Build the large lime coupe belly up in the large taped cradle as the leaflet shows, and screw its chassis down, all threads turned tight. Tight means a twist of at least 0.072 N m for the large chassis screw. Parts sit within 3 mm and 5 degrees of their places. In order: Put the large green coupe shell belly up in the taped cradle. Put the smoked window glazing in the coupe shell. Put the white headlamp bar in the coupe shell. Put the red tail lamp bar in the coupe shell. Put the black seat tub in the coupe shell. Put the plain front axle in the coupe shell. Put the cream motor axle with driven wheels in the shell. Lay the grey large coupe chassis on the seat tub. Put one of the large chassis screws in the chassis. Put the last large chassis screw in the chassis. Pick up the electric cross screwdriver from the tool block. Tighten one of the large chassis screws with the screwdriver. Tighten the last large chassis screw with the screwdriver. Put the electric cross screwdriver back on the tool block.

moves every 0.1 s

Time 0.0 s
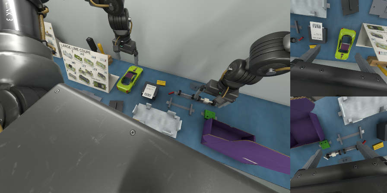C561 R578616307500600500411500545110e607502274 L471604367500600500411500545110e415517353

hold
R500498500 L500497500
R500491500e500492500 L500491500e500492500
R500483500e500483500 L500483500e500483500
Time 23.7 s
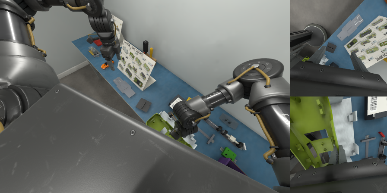C561 R544663278508599508572488568004e583562299 L455603361500600500527500596080e396525348

hold
R499498499
hold
hold
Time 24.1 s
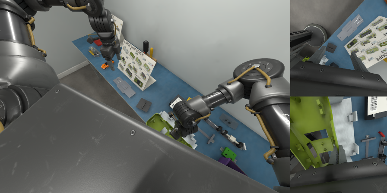C561 R545663278508599508572488568004e584562299 L455603362500600500527500596080e397525348

R501497499
L501500500
hold
R499497499
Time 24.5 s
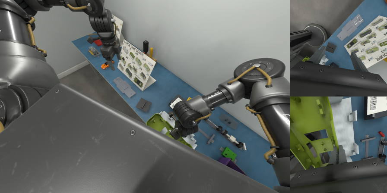C561 R545663278508599508573488568004e584562299 L455604362500600500527500596080e397525348

hold
hold
R509498505498500501500
R519499511497500501500
R525501515497500501500
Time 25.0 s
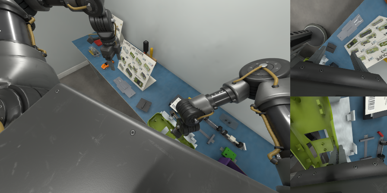C561 R549663280508599507572489568004e590561297 L455604362500600500527500596080e398525348

R526503515497500501500
R525504515497500501500e536501483
R524505515497500501500e537507480 L499500499
R523507515497500502500
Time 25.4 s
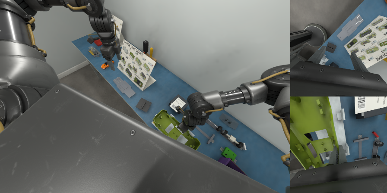C561 R558665286508600503572492569004e603562291 L455604362500600500527500596080e397525348

R522510514497500501500
R514515508
R505520503
R500521500
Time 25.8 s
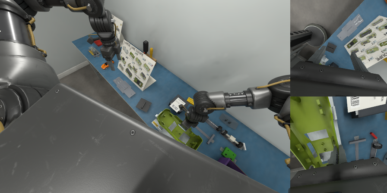C561 R565672290508600501572493569004e608566287 L455604362500600500527500596080e397526348

R498519499e503521493
R499516499e506522490
R500515499e505519491
R500512499e503512494
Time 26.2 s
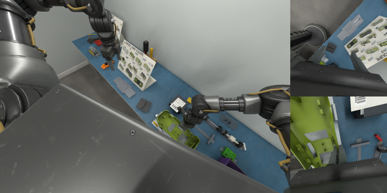C561 R565680290508600501572493569005e609575284 L455604362500600500527500596080e397526348

R500511498
R500508497
R501507497
R501507497499500501500
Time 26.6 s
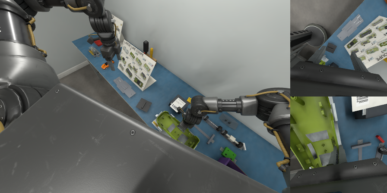C561 R565682291508600501572493569004e609577284 L455604362500600500527500596080e398526348

hold
hold
hold
hold
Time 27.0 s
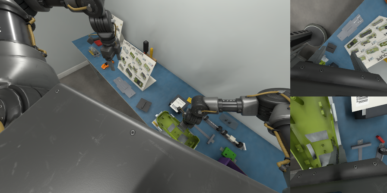C561 R565682291507600501572494569004e609577283 L455604362500600500527500596080e397526348

R499495496
R499483496
R498467497
R494456498
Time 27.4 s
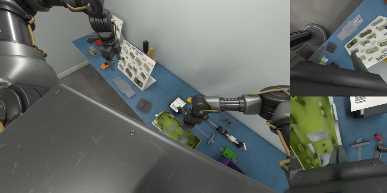C561 R564677290508600501572494569004e609573284 L455604361500600500527500596080e397525348

R479462491
R464474484
R457484480
R460487483e464497520
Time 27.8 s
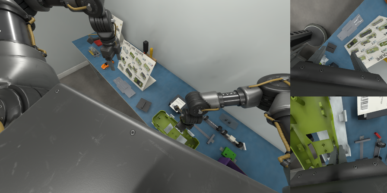C561 R553666285508600501572493569004e601568291 L455604362500600500527500596080e397525348

R469491486e470497515
R479493489
R489495493
hold
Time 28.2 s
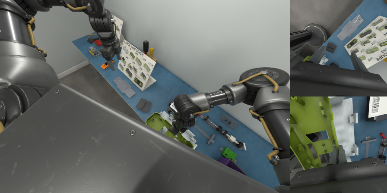C561 R544663281508600501572493569004e590567296 L455604362500600500527500596080e397525348

hold
hold
hold
hold
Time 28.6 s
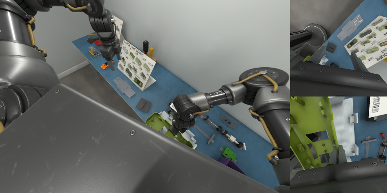C561 R544663281508600501572494569004e590567296 L455604361500600500527500596080e397525348

R499498499
R499498499
hold
R499497499
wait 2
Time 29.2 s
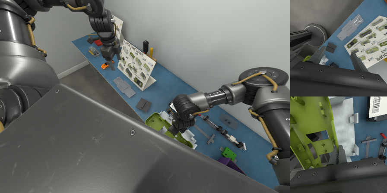C561 R544663281508600501572494569004e590567296 L455604362500600500527500596080e397525348

hold
R510499504500500502500
R520500508500500503500
R527501511501500504500
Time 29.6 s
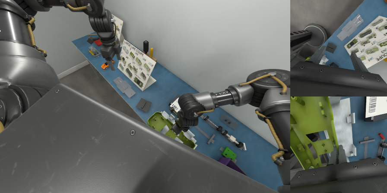C561 R549664283506600502572494570004e596567294 L455604362500600500527500596080e398526348

R527502511501500504500
R526504511501500504500
R525505511501500503500
R525507511501500503500
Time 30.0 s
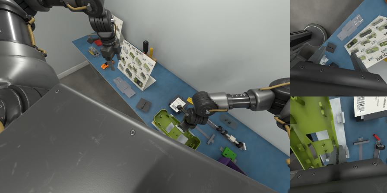C561 R559666288502600505571495570004e609567286 L455604362500600500527500596080e397526348

R523509510501500503500
R516515507
R506520502500501502500
R500521499
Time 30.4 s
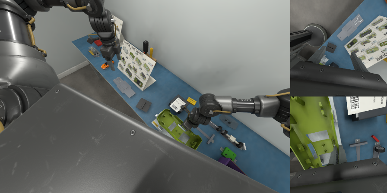C561 R564674290500600506572495569004e616572279 L455604362500600500527500596080e397526348

R498519499
R499516500
R499514499
R499512498
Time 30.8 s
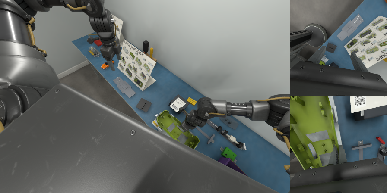C561 R565681290500600506572495569004e616578277 L455604361500600500527500596080e397525348

R500510499e499503500
R500507499e499502500
R500504499
R499501499499499501500
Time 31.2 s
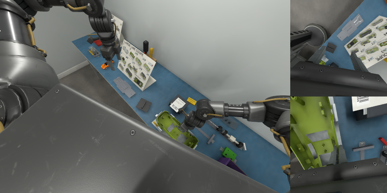C561 R565684291500600506572495569004e615580277 L455604362500600500527500596080e397525348

hold
hold
hold
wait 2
R499500499499500501514
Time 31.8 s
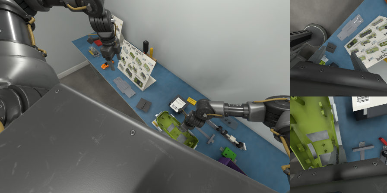C561 R565684291500600506572495569004e615580277 L455604362500600500527500596080e397525348

hold
hold
hold
hold
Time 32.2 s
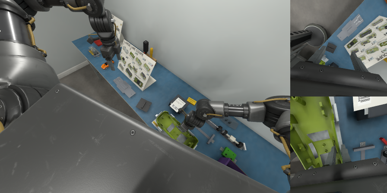C561 R564684290500600506572496569018e615580277 L455604362500600500527500596080e397525348

hold
R501493499
R501482499
R505471499500507500536
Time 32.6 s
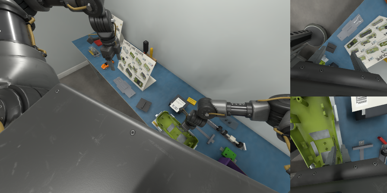C561 R564680290499600506572497569018e616578277 L455604362500600500527500596080e397525348

R514464499499519500500
R526467500498532499500
R536477502497543499500
R541490503497548499500
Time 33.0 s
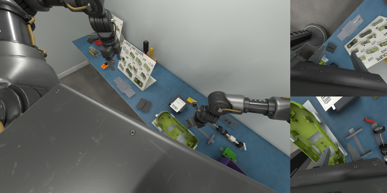C561 R576668291502600502596497528054e623569274 L455604362500600500527500596080e397525348

R542496503497550500500e522490479
R539499503498549500500e520493479
R537500503498549501500
R535502503498549501500
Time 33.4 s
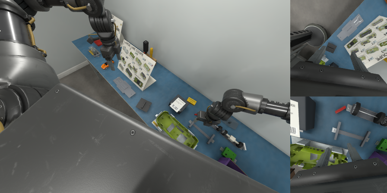C561 R591668292501600498592498461054e632566265 L455604362500600500527500596080e397525348

R534502503497549501500
R532503503498549502500
R532503503499549502500
R531503503499549502500
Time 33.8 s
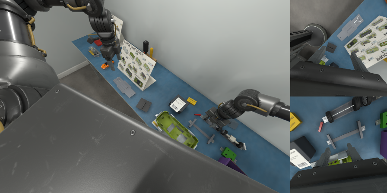C561 R604669293496600496546498411054e637568255 L455604362500600500527500596080e397525348

R531502504499549502500e511503478
R531503505500549502500e510503479
R530503505501549502500e509504479
R530503505501549502500e508506479
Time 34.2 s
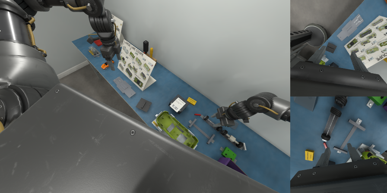C561 R616670295491600500479499402054e641570247 L455604362500600500527500596080e397526348

R531502505501549503500e507507480
R532503504502549502500e507506479
R533503505502549502500
R533503505502549501500
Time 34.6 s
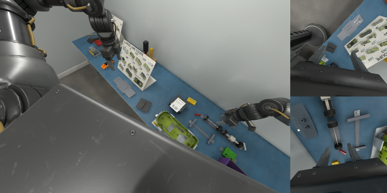C561 R630671297491599509422498438054e644572239 L455604362500600500527500596080e397525348

R535503506503549501500
R536503506503549500500
R537504505503549500500
R539505505503549499500e499507496
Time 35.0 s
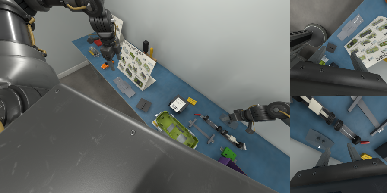C561 R644673299499599516400499502054e645576234 L455604362500600500527500596080e397525348

R541506504503549499500e498506501
R542509505502549499500
R542513505502548499500
R537517505502541498500
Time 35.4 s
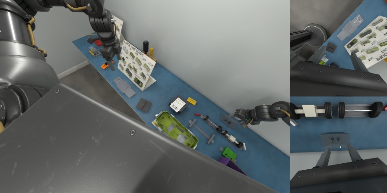C561 R661677301512598515424499564054e643580237 L455604362500600500527500596080e397526348

R526520504501530498500
R514517503500518498500
R505509502500508499500
R501502501
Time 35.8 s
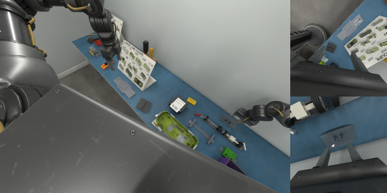C561 R667683302516598512440500580054e638585242 L455604361500600500527500596080e397526348

hold
hold
hold
hold
R500501501
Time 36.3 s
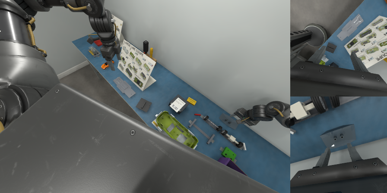C561 R667683302516598512440500580054e638585243 L455604362500600500527500596080e397526348

R500502501
hold
hold
hold
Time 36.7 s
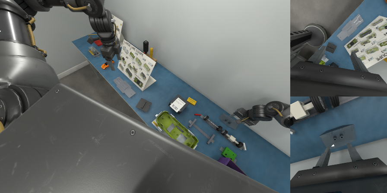C561 R667683302516598512440500580054e638585243 L455604362500600500527500596080e397526348

R496509499500495500500
R493518498500490499500
R494522498500491499500
R498519500
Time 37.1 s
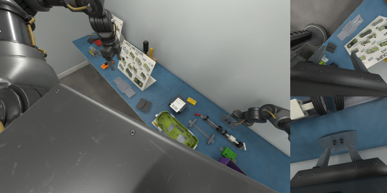C561 R665690302516598514432501573054e637588243 L455604362500600500527500596080e397526348

R500516500
R500514500
R500511500
R500510500
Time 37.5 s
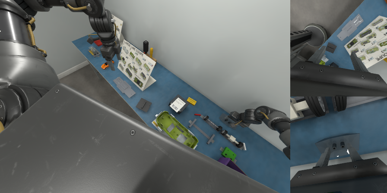C561 R665696302516598514432500573054e634592245 L455604362500600500527500596080e397526348

R500508500
R500505499
R500502500
hold
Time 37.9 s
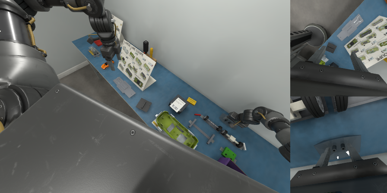C561 R665697302516598514432500573054e632594247 L455604362500600500527500596080e397526348

hold
R500500500500500500460
R500500500500500500460
R500500500500500500460
R500500500500500500460
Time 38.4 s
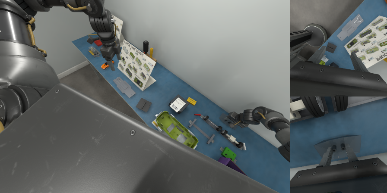C561 R665698302516598514432501573041e632594247 L455604362500600500527500596080e397526348

R500500500500500500490
R500500500500500500490
R500500500500500500490
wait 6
R498489498
R495478497500499500500
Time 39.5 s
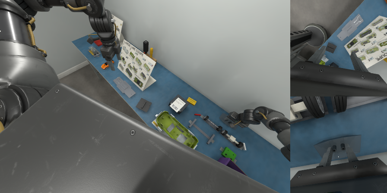C561 R664695301516598514432501573041e633593246 L455604361500600500527500596080e397526348

R488468494500491500500e523477475
R477465492500482501500e524473472
R464466490500472501500e522474470
R454470491500466501500e517478473
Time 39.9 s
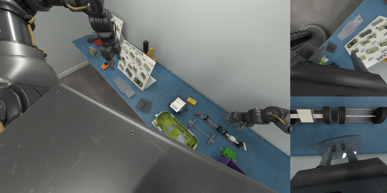C561 R654681299511598518414500552041e642583235 L455604362500600500527500596080e397526348

R448476491500461501500
R445480491500458501500
R444483491499455501500
R444485491499453500500
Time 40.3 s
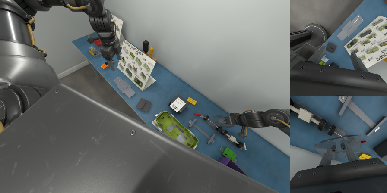C561 R632673295499598521400500496041e646577228 L455603362500600500527500596080e397525348

R446486491500452500500
R446488490500452501500e501490508
R448488490499453501500
R448489490499453500500
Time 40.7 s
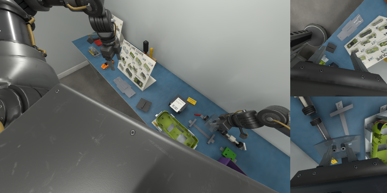C561 R611668291487598516424500436041e646574231 L455603362500600500527500596080e397525348

R447491490500453500500
R448492490500454500500
R447493489499453500500
R447494489499454500500
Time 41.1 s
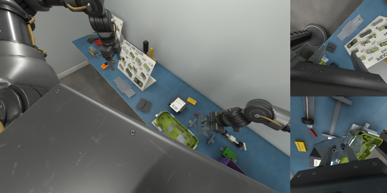C561 R590665287480598505479500402041e643574241 L455603362500600500527500596080e397525348

R446497489499455500500e480502543
R445502488500456500500e474504547
R445507488500459500500
R448512488500462500500
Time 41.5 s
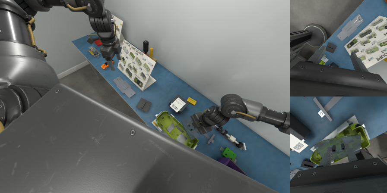C561 R568667282481598492538500407041e633576259 L455604362500600500527500596080e397525348

R455518489499467500500
R464525490499473500500
R478526492500483501500
R489524494501492501500
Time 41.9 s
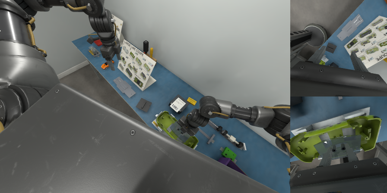C561 R556676279485598486566500425041e620585270 L455604361500600500527500596080e398525348

R497514497501498500500
hold
R500500500500500500500
hold
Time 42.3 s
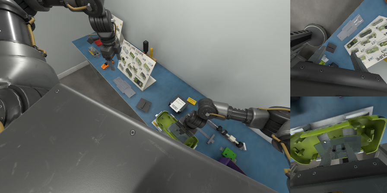C561 R555679278485598486567500426041e618588270 L455604362500600500527500596080e397525348

hold
R501508501
R501515502499499500500
R501519501
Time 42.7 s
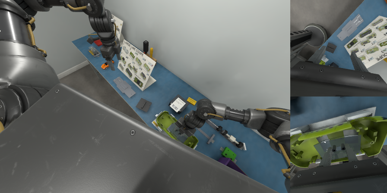C561 R555682279485598485568499426041e618589270 L455604362500600500527500596080e397525348

R501518501
R500516500
R499513500
R500510500
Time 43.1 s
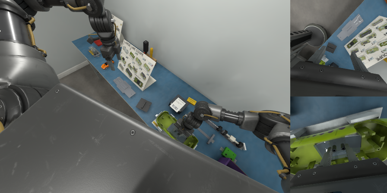C561 R555689279485598485568499426041e616593269 L455604362500600500527500596080e397525348

R500507500
hold
R500501500
hold
hold
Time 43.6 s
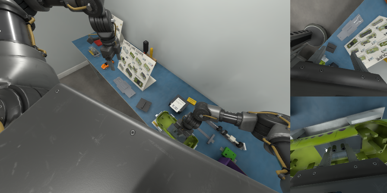C561 R555690279485598485568499426041e616594268 L455604362500600500527500596080e397525348

R500503500
R500505500500500500510
R500504500500500500507
hold
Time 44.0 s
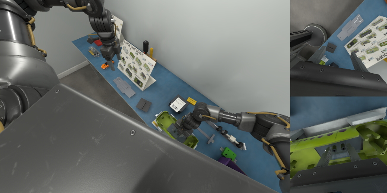C561 R555691279485598485568499426051e615595268 L455604362500600500527500596080e397525348

hold
R500498500
R502489501
R504477503
